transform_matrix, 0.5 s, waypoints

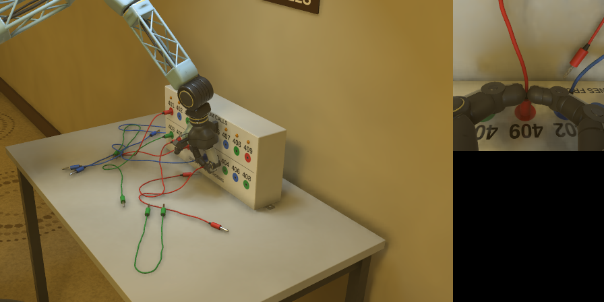R 785 -140 69, 17 10 -98, -18 98 7, 1, tips 0 -16 158, 30 126 155, 0 9 160, -30 123 159. Base. Camera 135 -1589 888, 40 81 -43, 90 -43 3
matrix: -0.969 -0.177 0.174 0.785 -0.162 0.982 0.097 -0.140 -0.188 0.066 -0.980 0.069; gripper: 0.001; thumb: 0.000 -0.016 0.158; index: 0.030 0.126 0.155; middle: 0.000 0.009 0.160; ring: -0.030 0.123 0.159
base: 0.000 0.000 0.000

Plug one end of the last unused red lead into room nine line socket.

matrix: -0.972 -0.161 0.171 0.785 -0.147 0.985 0.094 -0.140 -0.183 0.067 -0.981 0.070; gripper: 0.014; thumb: 0.000 -0.021 0.158; index: 0.030 0.125 0.156; middle: 0.000 0.021 0.161; ring: -0.030 0.128 0.154
base: -0.001 0.000 -0.001
